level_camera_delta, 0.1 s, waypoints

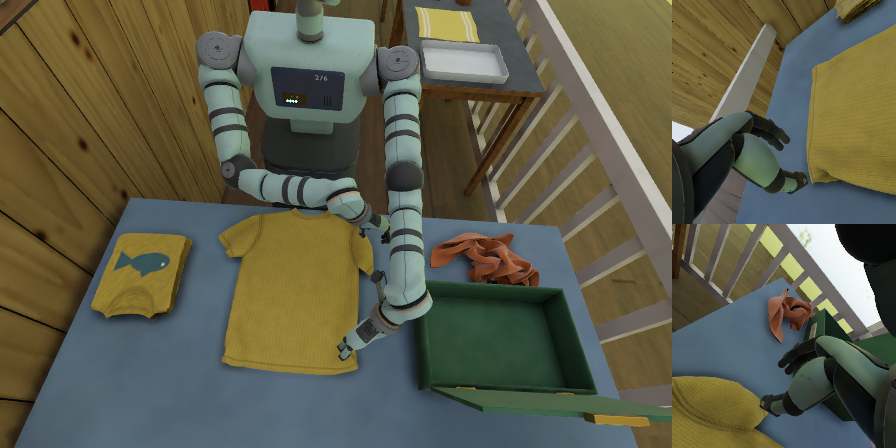R 142 775 450, 0 100 0, 99 0 -13, 42, tips 13 12 104, 18 66 105, 3 67 105. L 83 776 172, -1 100 0, 79 0 61, 42, tips 12 -12 104, 18 -67 105, 3 -66 105. Base. Camera 1697, 4 85 53, 100 -5 0

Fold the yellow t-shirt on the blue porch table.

R500550500500500500501t500500500i500500500m500501500 L500550500500498500499t500501500i500499500m500500500 B500500500
